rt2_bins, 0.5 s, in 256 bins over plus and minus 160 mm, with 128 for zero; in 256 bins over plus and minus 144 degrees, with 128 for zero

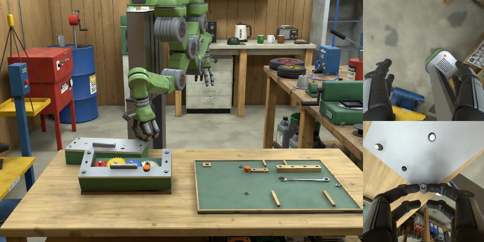R 59 -451 932, 7 10 -99, -84 54 0, 11, tips 18 -14 131, 18 13 131, -18 13 131, -18 -13 131. L 70 468 978, 0 0 -100, 66 -76 0, 126, tips 18 74 147, 18 -74 147, -18 -74 147, -18 74 147. Base. Camera 633 -1850 1498, -28 91 -31, 96 29 0

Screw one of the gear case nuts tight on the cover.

0 133 122 128 128 128 102 255 128 133 124 128 118 121 128 118 122 128 138 121 128 128 128 128 128 128 0 128 128 128 128 128 128 128 128 128 128 128 128 128 128 128
